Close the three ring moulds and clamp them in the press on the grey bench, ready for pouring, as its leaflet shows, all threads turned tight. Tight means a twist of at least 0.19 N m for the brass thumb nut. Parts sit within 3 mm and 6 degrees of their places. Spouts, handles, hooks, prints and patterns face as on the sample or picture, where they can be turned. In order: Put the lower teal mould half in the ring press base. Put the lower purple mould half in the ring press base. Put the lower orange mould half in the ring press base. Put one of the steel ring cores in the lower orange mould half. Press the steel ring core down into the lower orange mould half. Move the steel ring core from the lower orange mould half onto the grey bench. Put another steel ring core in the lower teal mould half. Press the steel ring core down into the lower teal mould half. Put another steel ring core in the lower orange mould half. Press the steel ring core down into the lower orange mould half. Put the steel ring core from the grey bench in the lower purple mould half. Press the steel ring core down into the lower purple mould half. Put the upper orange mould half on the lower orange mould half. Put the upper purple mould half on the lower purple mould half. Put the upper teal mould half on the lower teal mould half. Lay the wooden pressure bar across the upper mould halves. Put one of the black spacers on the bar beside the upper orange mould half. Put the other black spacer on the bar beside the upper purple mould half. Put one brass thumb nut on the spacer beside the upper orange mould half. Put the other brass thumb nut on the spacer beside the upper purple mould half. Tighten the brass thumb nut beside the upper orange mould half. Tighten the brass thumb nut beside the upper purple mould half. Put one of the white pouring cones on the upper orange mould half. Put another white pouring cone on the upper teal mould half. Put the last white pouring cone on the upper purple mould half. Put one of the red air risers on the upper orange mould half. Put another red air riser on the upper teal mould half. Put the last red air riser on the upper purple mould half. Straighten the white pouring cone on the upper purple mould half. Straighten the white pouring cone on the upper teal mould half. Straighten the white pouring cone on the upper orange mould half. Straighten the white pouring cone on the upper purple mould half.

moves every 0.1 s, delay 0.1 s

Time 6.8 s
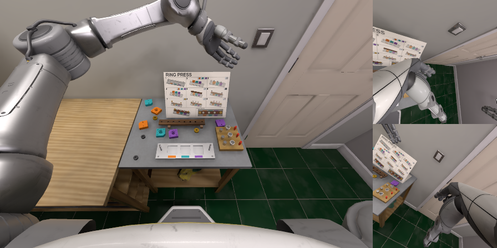C551 R634545306500600500500500600104t509490633i525612635m507613635r489613631e631501195 L546539361588518455481428434104t509510633i525388635m507387635r489387631e420534331 E500550

L468475525439477463500e466547490
L456489538435476465500e466549486
L446508549431476467500e466549482
L438528554429476468500e467548478
L433549551428476471500
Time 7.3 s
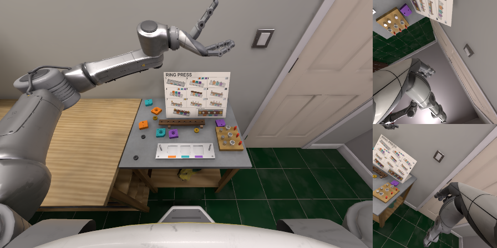C551 R634545306500600500500500600104t509490633i525612635m507613635r489613631e632501195 L528528380577443528438423513104t509510633i525388635m506387635r489387631e401556325 E500550

L430565543429475473500
L429575531432474475500e470535470
L430576516437475478500e471529469
L433573500441476482500e472521469
L438564486446478486500e474515470
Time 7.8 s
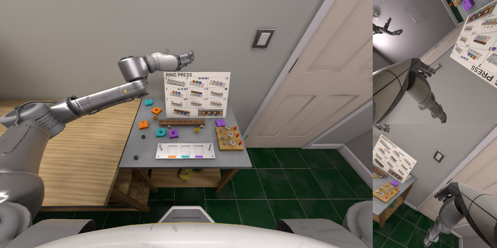C551 R634545306500600500500500600104t509490633i525612635m507613635r489613631e632502195 L489564403527507596404501527104t509510633i525388635m507387635r489387631e384575309 E500550

L444554474452481489500e475509471
L451543464456484493500e477504473
L457533457460487496500e479500475
L465525452465491498500e481497477
L470520449468493499500e484497479
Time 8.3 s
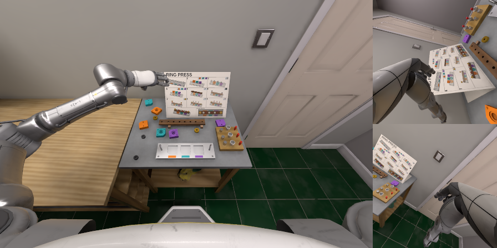C551 R634544306500600500500500600104t509490633i525612635m507613635r489613631e632502195 L460595387507577563405524481104t509510633i525388635m507387635r489387631e370579294 E500550

L475514448471495501500e486496481
L480510450474498502500e488494484
L483506453478499502500e490494486
L486503459481500502500e491495488
L489502466485501502500e494496492
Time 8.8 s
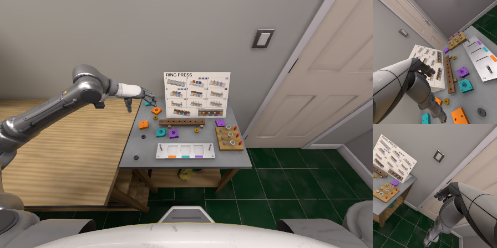C551 R634545306500600500500500600104t509490633i525612635m507613635r489613631e632502196 L448604359503598519407510465104t509510633i525388635m507387635r489387631e362578283 E500550

L491500473488501502500e496495495
L494499481492501502500e498497497
L496499489496500501500e499499498
L498500496498500501500
hold
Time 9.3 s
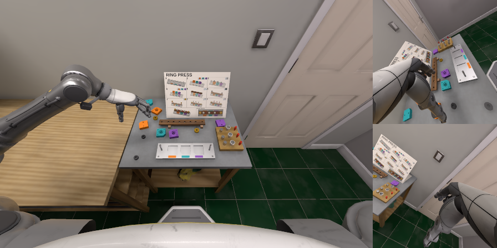C551 R634545306500600500500500600104t509490633i525612635m507613635r489613631e632501196 L444604346500600501406501465104t509510633i525388635m506387635r489387631e360576279 E500550

R500499499 L500499499
hold
hold
hold
L499498498
hold
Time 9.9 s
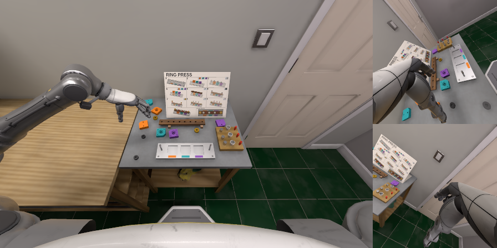C551 R634544306500600500500500600104t509490633i525612635m507613635r489613631e632501196 L443604346500600500406499465104t509510633i525388635m506387635r489387631e360576279 E500550

hold
hold
R498499500
R495499504502497500500
R488499512504494501500e505500508
R481498520507491502500e507499513
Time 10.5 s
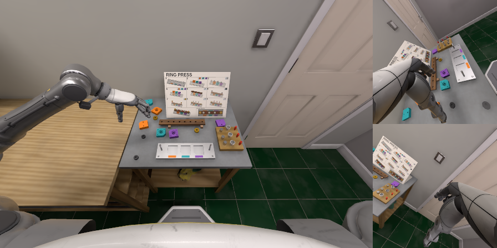C551 R633544308500600502496498600104t509490633i525612635m507613635r489613631e633502196 L443604346500600500406500465104t509510633i525388635m506387635r489387631e360575279 E500550

R473498528509487503500e510500518
R466496534512485504500e513503522
R460495539515484506500e516505526
R456493542518484507500e517507530
R454493544520486507500e518510534
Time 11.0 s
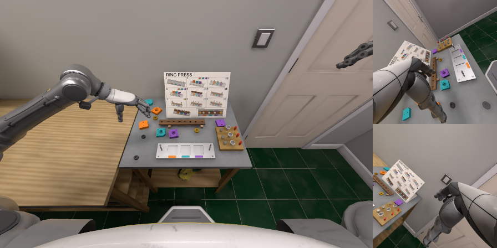C551 R615543327489597521472477593104t509490633i525612635m507613635r489613631e638503206 L443604346499600500406499465104t509510633i525388635m506387635r489387631e360576279 E500550

R454492546521489508500e519513538
R457493547521493509500e519516542
R462498546519498510500e519521545
R470506544515503508500e518526547
R478518542510508506500e516530549
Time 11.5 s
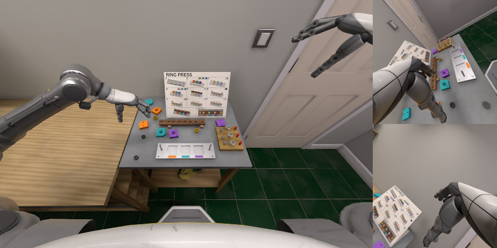C551 R592540353472582550467443575104t509490633i525612635m507613635r489613631e648509227 L443604345499600500406499465104t509510633i525388635m506387635r489387631e360575279 E500550

R483531538505512503500
R488550529496514498500
R489565519489513494500
R489571509484509489500e504546547
R488560503484501485500e501545541
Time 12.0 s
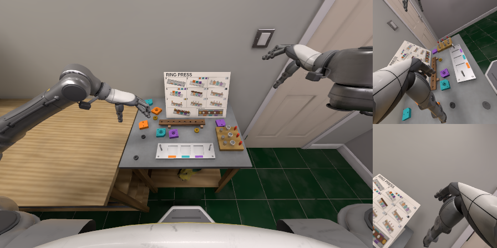C551 R585565369484585550481448583104t509490633i525612635m506613635r489613631e654527252 L443604345499600500406499465104t509510633i525388635m506387635r489387631e360575278 E500550

R487546500485493484500e497541536
R484536497485488486500e495540533
R481533492485484488500e494540530
R479531487486480489500e492539525
R477528482487478491500e491536522
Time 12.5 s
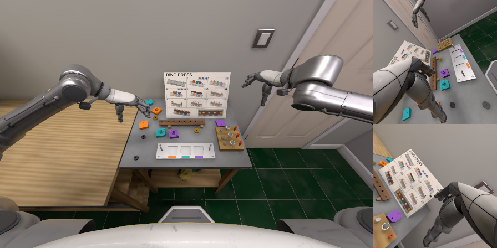C551 R578590367501597523455480587104t509490633i525612635m506613635r489613631e653549270 L443604345500600500406500465104t509510633i525388635m506387635r489387631e360575278 E500550

R477524479489477494500e489534520
R477520478490476496500e489532517
R478516478491476498500e489528515
R480512478493477499500e490525512
R482508479495479501500e490524510
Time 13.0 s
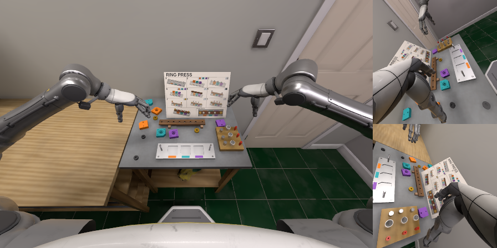C551 R566601355504600505420500561104t509490633i525612635m506613635r489613631e648566278 L443604345500600500406500465104t509510633i525388635m506387635r489387631e360575278 E500550

R485505482496481502500e491520508
R489504486497485502500e493515506
R492502489498489502500e494511505
R495501492499493501500e496509503
R497500496
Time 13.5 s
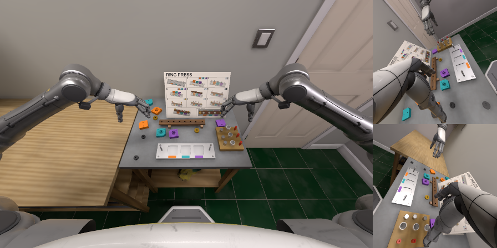C551 R559604347500600500406500535104t509490633i525612635m506613635r489613631e644576281 L443604345500600500406500465104t509510633i525388635m506387635r489387631e360575278 E500550

R499499499500499500500
hold
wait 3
R500499498
hold
R500499498
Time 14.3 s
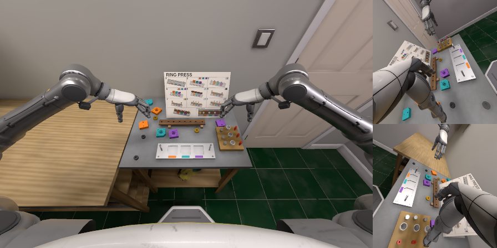C551 R558604346500600500406500533104t509490633i525612635m506613635r489613631e644576282 L443604345500600500406500465104t509510633i525388635m506387635r489387631e360575278 E500550

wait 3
Lr500502500
Lr499521500
Li501500500r499555485
Lr500564458
Lr501546444
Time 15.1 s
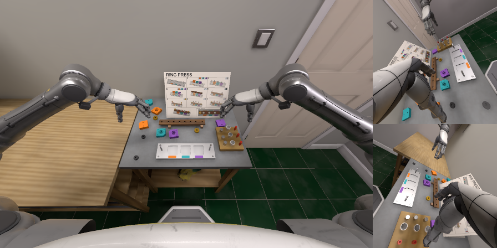C551 R558604346500600500406500533104t509490633i525612635m506613635r489613631e644576282 L443604345500600500406500465104t509510633i525388635m506387635r488411631e360575278 E500550

Lr502517456
hold
Lr501500493
R501499499t500501500i500498500m500498500r500498500 L500498499500501500500t501496501i500502501m500502500
R503497498500498500500t501505501i500495501m500495500r500495500 L500490499500508499500t501493501i500506501m500505500
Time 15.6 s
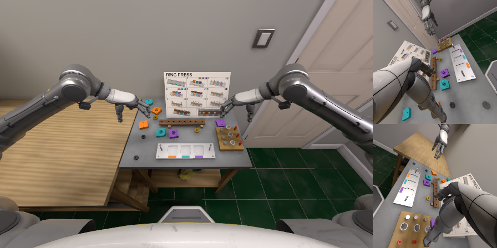C551 R558604346500600500406500533104t509490633i525612635m506613635r489613631e644576282 L443604345500600500406500465104t509510633i526388635m506387635r489457573e360575278 E500550

R506497497500495500500t501508500i500492500m500491500r500492500 L501481499500515499500t502490500i500509500m500509500
R510504496500493500500t502510500i500491500m500490500r500490500 L503473501500519500500t502490500i500509500m500510500
R515514494500491500500t502510500i500490500m500489500r500489500 L506468503500520500500t502490500m500511500
R520523493500490500500t502510500i500490500m500489500r500489500 L511467505500519500500t502490500i500505499m500511500
R522528492500490500500t501506500i500490500m500489500r500490500 L517471507500519500500t501495500i500507499m500511500
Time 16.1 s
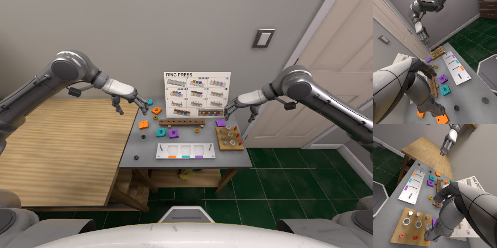C551 R563606345500600500403500523084t511501634i525601635m506601635r489602631e645576279 L445594346500600500400500491082t511497634i526399636m506399635r490457572e363570286 E500550

R521527492500490500500t501505500i500496500m500495500r500495500 L522479511500519501500t501496500i500509500m500505500
R518524493500490500500t500501500i500501500m501500500r500496500 L526489514500519501500t501497500i500504500m500504500
R513518495500490500500t501512500i500495500m500498500 L528500515500519500500i500504500
R508511497500491500500t500501500i500499500m500498500r500499500 L526510513500519500500t500490500i500505500m500506499r500500499
R503505498500494500500t500506500i500497500 L520520510500519500500t500499500i500501500m500501500r499500500
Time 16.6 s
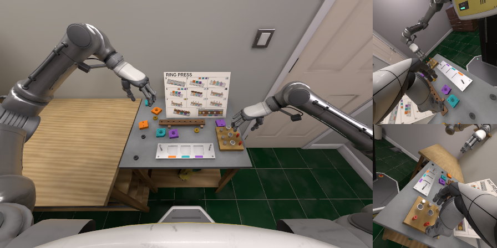C551 R573620342499600500400499504067t512509634i525593636m507593635r489592631e647579272 L456585353500600500404500527065t512489634i526408636m506409635r490457572e377568306 E500550

R500501498t500497500 L515526507501519500500i500501500
R499499498500500499500 L509531504501519499500i500499500
L505533502501519500500
L503534501500519500500e514505508
L501533500500519500500e510499507
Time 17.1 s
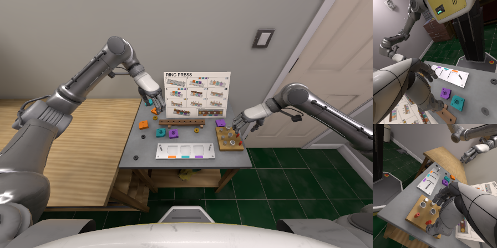C551 R574622341500600500400500499063t512511634i525590636m507591635r489591631e647580272 L464600357500600500420500560062t512488634i526410635m506410635r489457571e391576314 E500550

L500533499501519500500e509496507
L500533499501519500500e511497508
L499532499500518500500e512498508
L499533499500518500500e514501508
L499533499501519500500e515498509
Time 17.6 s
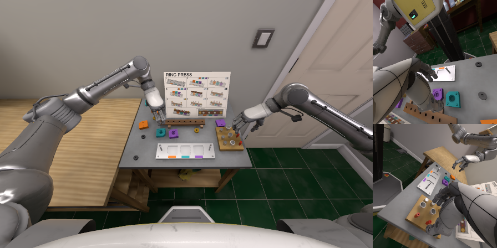C551 R574622341500600500400500499063t512511634i525590636m507591635r489591631e647579272 L465619357501600499446501584062t512488634i526410635m506410635r489457571e396574318 E500550

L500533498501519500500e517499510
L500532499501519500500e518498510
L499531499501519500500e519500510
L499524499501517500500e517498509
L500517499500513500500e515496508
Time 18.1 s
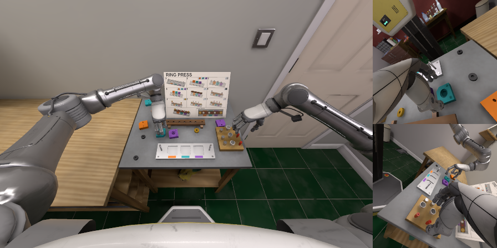C551 R574622341500600500400500499063t512511634i525590636m507591635r489591631e647580272 L465637357501600500480500598062t512488634i526410635m506410635r489457571e403574322 E500550

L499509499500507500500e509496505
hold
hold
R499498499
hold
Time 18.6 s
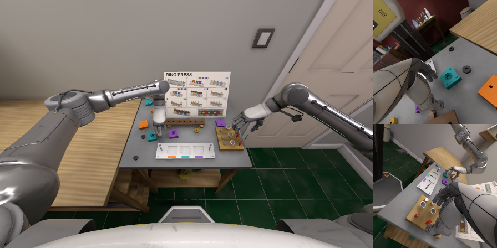C551 R574622341500600500400500499063t512511634i525590636m507591635r489591631e647579272 L465642357501600500492500600062t512488634i526410635m506410635r489457571e407572324 E500550

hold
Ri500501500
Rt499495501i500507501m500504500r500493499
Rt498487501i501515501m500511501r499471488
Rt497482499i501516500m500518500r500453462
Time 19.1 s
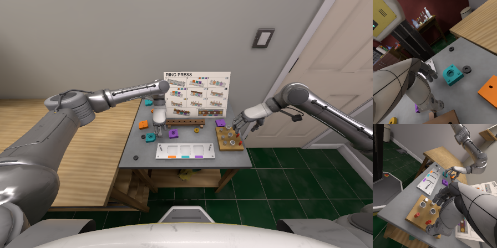C551 R574621341500600500400500499065t512510634i525592636m507591635r489590631e647579272 L465642357501600500492500600062t512488634i526410635m506410635r489457571e407572324 E500550

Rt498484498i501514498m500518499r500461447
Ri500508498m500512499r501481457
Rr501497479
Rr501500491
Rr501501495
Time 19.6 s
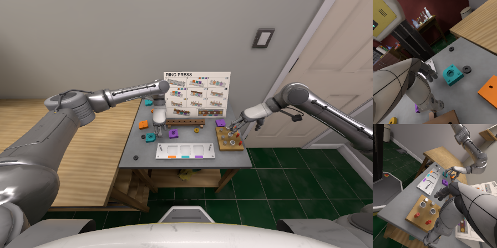C551 R574621341500600500400500499104t509491633i526612635m507612635r489543576e647579272 L465642357501600500492500600062t512488634i526410635m506410635r489457571e407572324 E500550

L496498497
L491497494501499500500
L484495489501498501500
L477494485500497501500
L475495484
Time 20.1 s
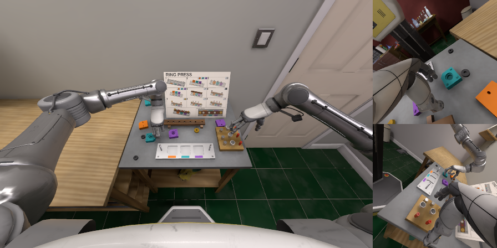C551 R574621341500600500400500499104t509490633i526612635m507613635r490544571e646579272 L461641355500600501491499600062t512488634i526410635m506410635r489457571e402571322 E500550

L477498486500498500500
L483503489499498500500
L491507494
L497507497500499500500
hold
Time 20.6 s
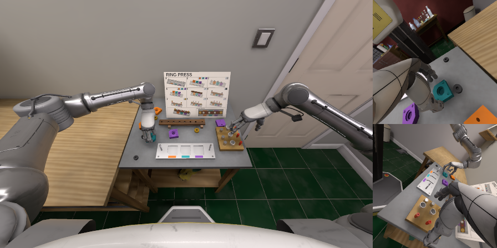C551 R574621341500600500400500499104t509490633i526612635m507613635r490544571e647579273 L452642349500600500487500599062t512488634i526410635m506410635r489457571e392571317 E500550

L499500499
hold
hold
L499505499
L499510499
L499512499499501499500
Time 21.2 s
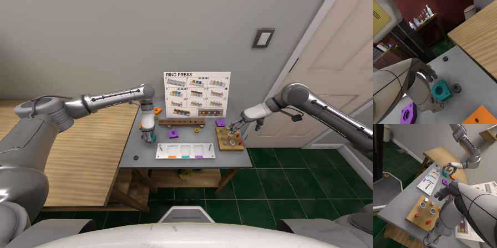C551 R574621341500600500400500499104t509490633i526612635m507613635r490544571e647579272 L451644349500600500486500599062t512488634i526410635m506410635r489457571e392572316 E500550

L500511499
L500510499
L499507499
L499505499
hold
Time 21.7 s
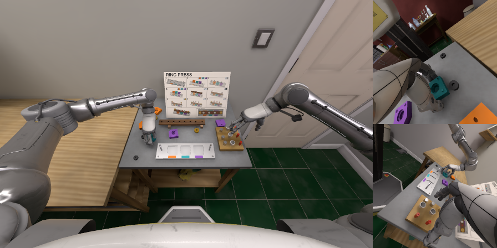C551 R574621341500600500400500499104t509490633i526612635m507613635r490544571e647579273 L451649349500600499487501599062t512488634i526410635m506410635r489457571e393575316 E500550

hold
L499501499m501500500
L499498499t500497500i500502500m501501500
L499495499t501494500i500505500m500505500
L499494498
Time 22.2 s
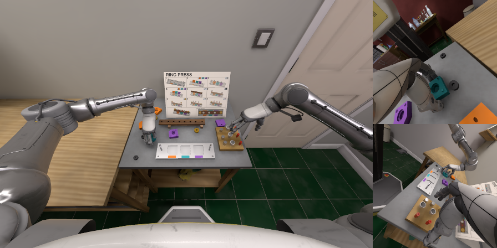C551 R574621341500600500400500499104t509490633i526612635m507613635r490544571e647579273 L451648349500600499487501599061t512488634i526410635m507410635r489457571e393575316 E500550

L499495498t501496500i500505500m500505500
Lt501496500i500505500m500505500
Li500505500m500505500
Lt500501500i500501500m500499500
Lt500492499i500503499m500502499r501500499
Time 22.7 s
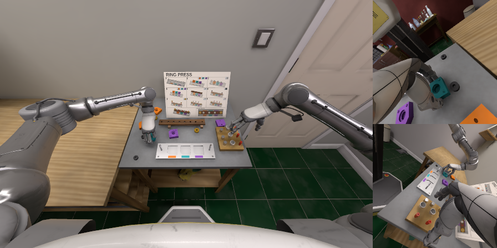C551 R574621341500600500400500499104t509490633i526612635m507613635r490544571e647579272 L451647349500600499487501599050t513483634i526417636m507417635r489457571e393574316 E500550

L500498499t501483498i499506499m500506499r501500497
L500492499500504500500t502477496i499510499m500510498
L500485499500509500500t501479496i499510499r500500497e505490506
L503479498501513500500t501479496i499513498m499512497r500500497e507485509
L506475496501516500500t501480496r500500497e510479512
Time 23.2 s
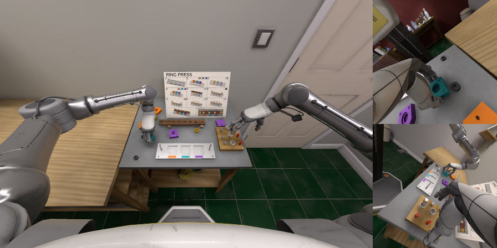C551 R574621341500600500400500499104t509490633i526612635m507613635r490544571e647579272 L451644348500600499494501600046t514479634i526418636m507417635r490457568e393572317 E500550

L511476494500518500500t501480496r500500497e514476514
L515479493499519500500t501479496r500500497e518475515
L518484491499518500500t501479495r500499497e521477515
L521487490500518500500t501479495r500499497e523480514
L523491490500518500500t501479495e526481514
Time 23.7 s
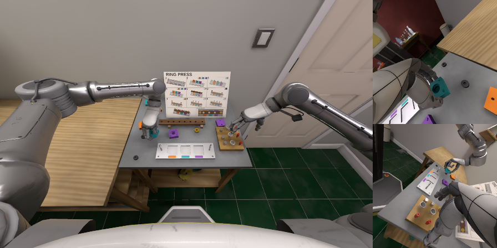C551 R574621341500600500400500499104t509490633i526612635m507613635r490544571e647579272 L458632346500600499526500596045t514480634i526419635m506419635r490456564e400559323 E500550

L523493489500518500500t501479496r500499498e529480514
L523495489500518500500t501479496e528483512
L524497489500518500500t501479496r499499499e530489511
L524499489500518500500t501479495r499498499e530490510
L523499488500518500500t501479495e531489509
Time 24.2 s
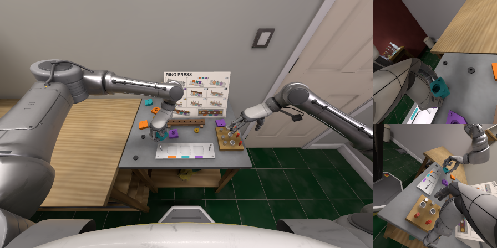C551 R574621341500600500400500499104t509490633i526612635m507613635r490544571e647579273 L471629340500600500558500582045t514480634i526419635m506419635r489455561e414549330 E500550

L523498489500518500500t500479495i499511498m500510497e530493508
L524500488500518500500t500479496e530499506
L524500489500518499500t500479496e530495505
L523501489500518499500t500479496e532490504
L523503489500518500500t500479495e533494503
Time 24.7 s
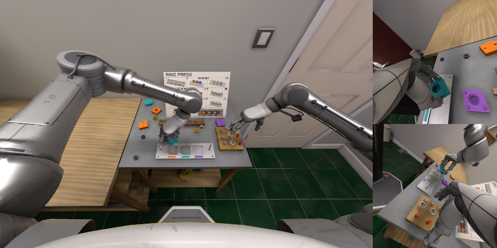C551 R573621341500600500400500499104t509490633i526612635m507613635r490544571e646579272 L484630335500600499582501557045t514480634i526419635m507419635r489453560e430546334 E500550

L523505489500518500500t500479495e531502502
L522508489500518500500t500479495
L520511490500518499500t500479495
L516515492500518499500t500479495
L512518494501517500500t500479495
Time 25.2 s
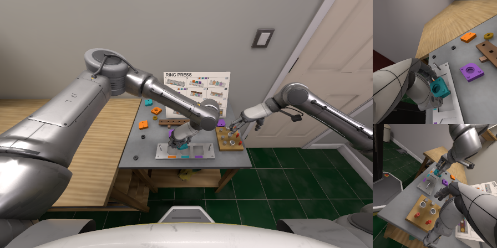C551 R573622341500600500400500499104t509490633i526612635m507613635r490544571e646579273 L497634330499600499597501526045t514480634i526419635m507419635r489453560e446546335 E500550

L506518496501515500500t500479495
L502514497500513499500t500479495
L499507498500507499500t500479496
Lt500479496
Lt500479496
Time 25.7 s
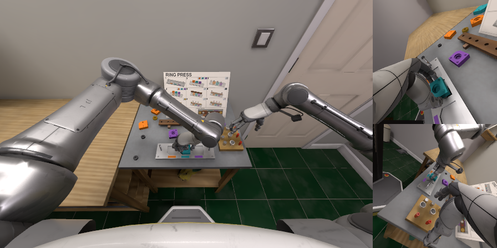C551 R573622341500600500400500499104t509490633i526612635m507613635r490544571e646580273 L501642328500600499600500501045t514480634i526419635m507419635r489453560e452552334 E500550

Lt500479495
L499500499500500500500t500479495
L499500500498500503500t500479495e510497499
L499500501496500505500t500479496e514492499
L500501500t499479496e512492499
L500503499t499479496e509494499
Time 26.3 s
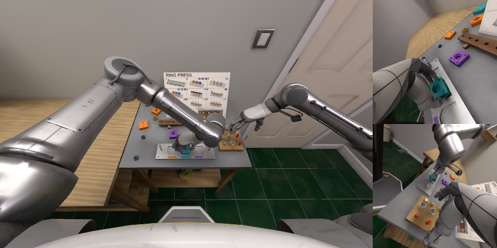C551 R573622341500600500400500499104t509490633i526612635m507613635r490544571e646580273 L500643328496600496600504501045t514480634i526419635m507419635r489453560e455550334 E500550

L500501501t499479495
L501501501t499479495
L501501501501500498500t499479495
L500501500503500497500t499479496
L498501499504500497500t499479496
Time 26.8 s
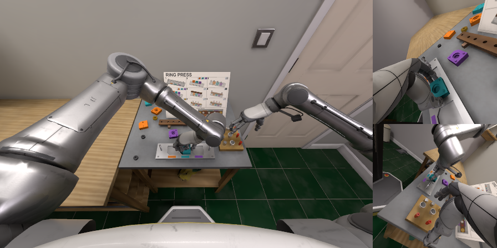C551 R573622341500600500400500499104t509490633i526612635m507613635r490544571e646580273 L501644329496600496600504501045t514480634i526419635m507419635r489453560e457549334 E500550

L498502498503500497500t499479496
L498502498502500498500t499479496
L498502499t499479496
L498501499t499479495
Lt499478495
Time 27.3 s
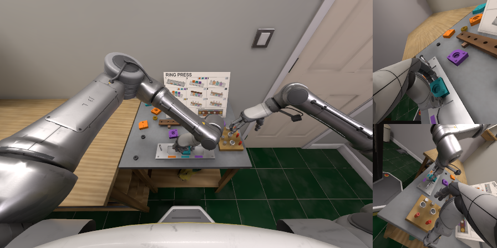C551 R573622341500600500400500499104t509490633i526612635m507613635r490544571e646580273 L501645329500600500600500501045t514480634i526419635m507419635r489453560e455549334 E500550

Lt499478496
Lt499479496
Lt499484497i499508499m500507499
L499499499t500494499i500503499m500503499
L499498499t500501500i500499500m500499500
hold
Li500499500m500499500
